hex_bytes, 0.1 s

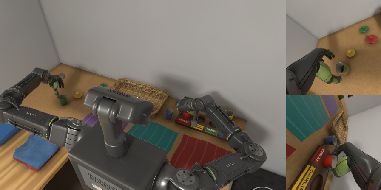R 198 906 871, 24 88 42, -87 0 49, 43, tips 15 16 124, 24 73 125, 6 74 125, -10 43 56, -22 42 51. L -539 859 1038, 0 100 0, 2 0 -100, 72, tips 15 -3 124, 24 -90 126, 6 -90 125, -10 -40 66, -21 -39 60. Base. Camera 971, -3 66 75, 100 5 0

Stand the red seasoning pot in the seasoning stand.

800800800800800800B277EB6D984080987B81D80389782D80080080080080080080080080080080080040D800800800800800800800800800800800800800800800800800800
